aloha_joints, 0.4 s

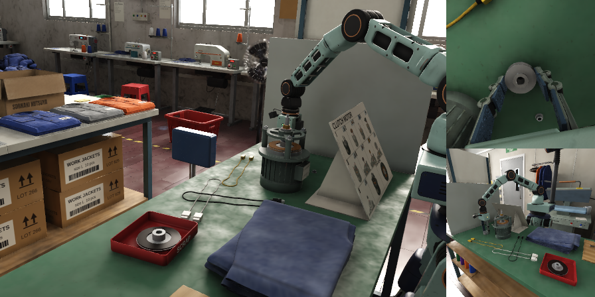R joints 28 63 0 72 1 45 -28, 566 -285 25, 0 0 -100, -1 -100 0, 57. Torso joints 439. Base. Camera 64 1067 520, 48 -82 -31, -86 -51 5
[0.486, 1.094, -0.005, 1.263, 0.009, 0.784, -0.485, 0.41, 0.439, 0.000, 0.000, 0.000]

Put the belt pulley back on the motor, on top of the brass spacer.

[0.485, 1.002, -0.005, 1.300, 0.008, 0.840, -0.483, 0.34, 0.439, 0.000, 0.000, 0.000]
